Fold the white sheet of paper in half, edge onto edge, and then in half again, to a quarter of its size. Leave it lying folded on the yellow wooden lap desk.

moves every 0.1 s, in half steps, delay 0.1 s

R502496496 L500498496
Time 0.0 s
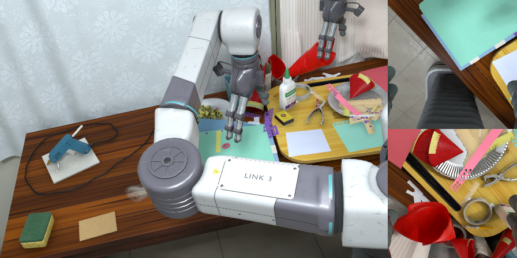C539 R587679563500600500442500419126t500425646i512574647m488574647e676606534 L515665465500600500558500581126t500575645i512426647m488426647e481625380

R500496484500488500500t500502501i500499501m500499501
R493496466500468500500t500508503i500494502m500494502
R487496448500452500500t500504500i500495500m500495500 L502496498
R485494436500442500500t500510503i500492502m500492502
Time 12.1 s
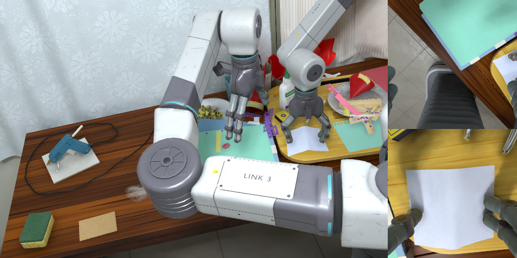C539 R555717501500600500600500498072t500455646i512544647m488544647e618599539 L515665465500600500558500581126t500575645i512426647m488426647e481625380

Rt500506500i500495500m500495500
Rt500510499i500492499m500493499
Rt500510499i500492499m500492499
Rt500509499i500492500m500492500
Ri500494500m500494500
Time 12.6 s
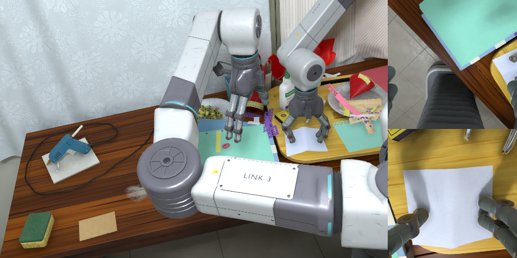C539 R555717501500600500600500498055t500465645i512537646m488537646e618599539 L515665465500600500558500581126t500575645i512426647m488426647e481625380

Ri500495500m500495500
Rt500502500
Rt500500501i500499500m500499500
Rt500499501m500501501
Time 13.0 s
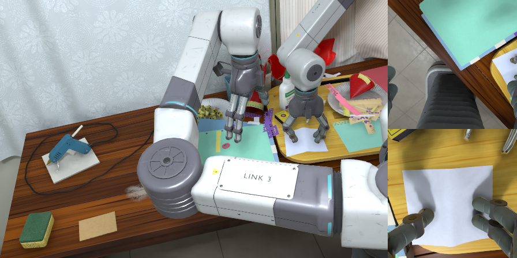C539 R555717501500600500600500498045t500469645i512531646m488531646e618599539 L515665465500600500558500581126t500575645i512426647m488426647e481625380

Rt500498501m500500501
Rt500502500i500498500m500498500
Ri500499501m500498500
Rt500506499i500496500m500496499
Rt500509498i500494499m500493499
Rt500509498i500493499m500493499
Rt500507499i500494499m500494499
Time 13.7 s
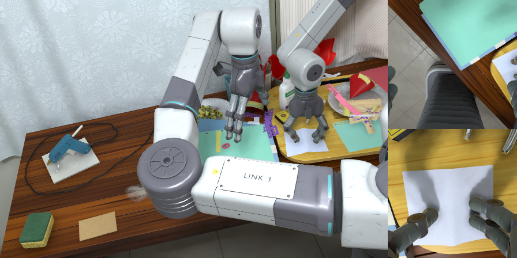C539 R555717501500600500600500498032t500476644i512526646m488526646e618599539 L515665465500600500558500581126t500575645i512426647m488426647e481625380

R502496498t500505499i500495499m500495499
Rt500504499i500495499m500495499
R502494498t500504500i500496500m500496500
Ri500496500m500496500
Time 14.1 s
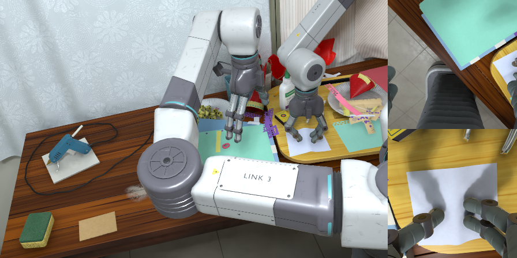C539 R555716501500600500600500498020t500483643i512520645m488520645e618599539 L515665465500600500558500581126t500575645i512426647m488426647e481625380

Rt500503500i500497500m500497500
R500496498t500501500m500499500
R500494498t500497503i500499502m500500502
Rt500498501i500502501m500501501
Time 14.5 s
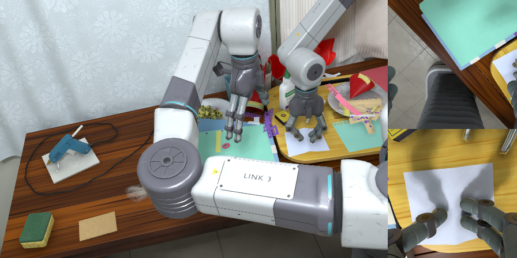C539 R555716501500600500600500498014t500485643i512517645m488517645e618599539 L515665465500600500558500581126t500575645i512426647m488426647e481625380

Rt500503500i500498500m500498500
Rt500508497i500495498m500494498
R502496498t500507498
Rt500498502i500499501m500499501
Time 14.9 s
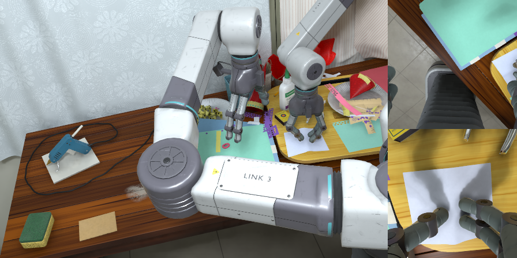C539 R555716501500600500600500498009t500488643i512514645m488514645e618598539 L515665465500600500558500581126t500575645i512426647m488426647e481625380

Rt500497502m500502501
R500496496t500501500i500498500m500499500
Rt500498501i500500501m500500501
hold
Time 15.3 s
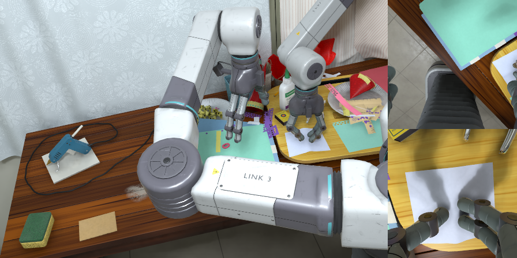C539 R555715501500600500600500498008t500488644i512513646m488513646e618598539 L515665465500600500558500581126t500575645i512426647m488426647e481625380

hold
hold
R502486498
R502476498t500497500i500502500m500502500
R500476498t500491500i500508500m500508500
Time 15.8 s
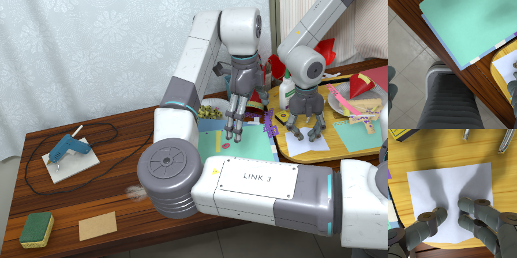C539 R555714501500600500600500498012t500485646i512514647m488514647e619598539 L515665465500600500558500581126t500575645i512426647m488426647e481625380

R500484498t500487500i500513500m500513500
R500492498t500484500i500517500m500517500
Rt500487500m500514500
hold
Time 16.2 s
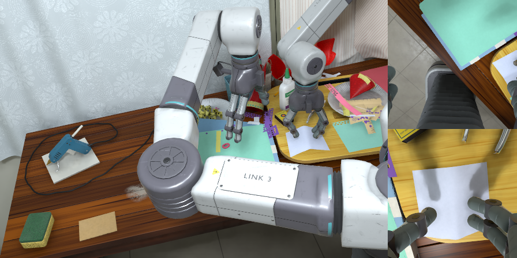C539 R555711501500600500600500498041t500470646i512529647m488528647e620596538 L515665465500600500558500581126t500575645i512426647m488426647e481625380

R502496498
Rt500499500m500501500
hold
R500498498t500498500i500503500m500502500
R500502498500498500500t500492500i500508500m500508500
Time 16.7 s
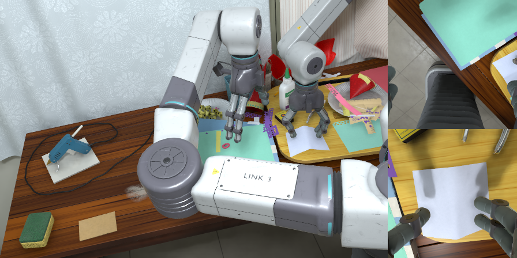C539 R555711501500600500600500498052t500465646i512533647m488534647e620596538 L515665465500600500558500581126t500575645i512426647m488426647e481625380

R502506498500496500500t500490500i500511500m500511500
R502508498500496500500t500492500
R502510498502496500500
R500508500502494500500
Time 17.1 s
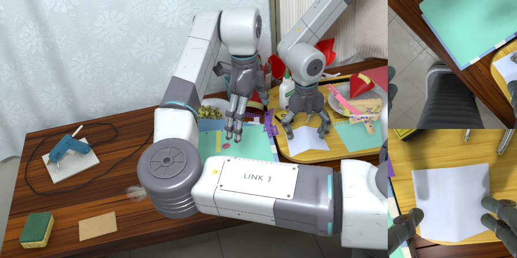C539 R555713501500600500600500500070t500456646i512543647m488543647e620597539 L515665465500600500558500581126t500575645i512426647m488426647e481625380

R500508500
R502510498500498500500
R502510498
hold
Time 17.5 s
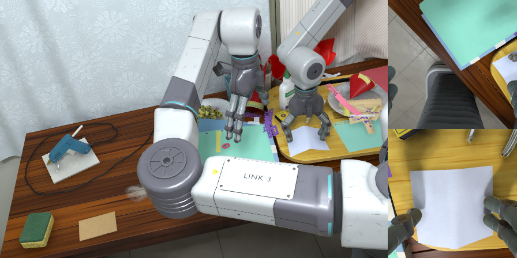C539 R555716501500600500600500503073t500455646i512545647m488545647e618598538 L515665465500600500558500581126t500575645i512426647m488426647e481625380

hold
Rt500502500i500498500m500497500
Rt500503500m500498500
Rt500506500i500495500m500495500
Rt500501500i500499500m500499500
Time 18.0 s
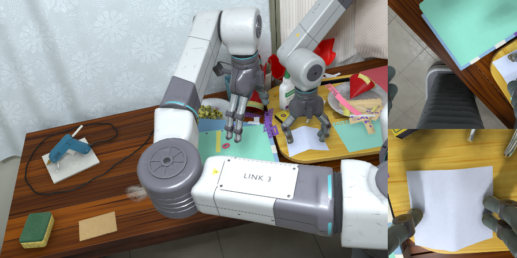C539 R555716501500600500600500503069t500457646i512543647m488543647e618598538 L515665465500600500558500581126t500575645i512426647m488426647e481625380

Rt500504500i500497500m500496500
Rt500507499i500495499m500494499
Ri500494499
Rt500508499i500493499m500493499
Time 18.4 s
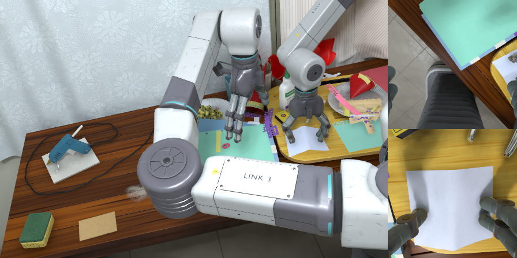C539 R555716501500600500600500503058t500463645i512539646m488538646e618598538 L515665465500600500558500581126t500575645i512426647m488426647e481625380

Ri500494500m500494500
hold
Rt500502500i500497500m500497500
Ri500498500
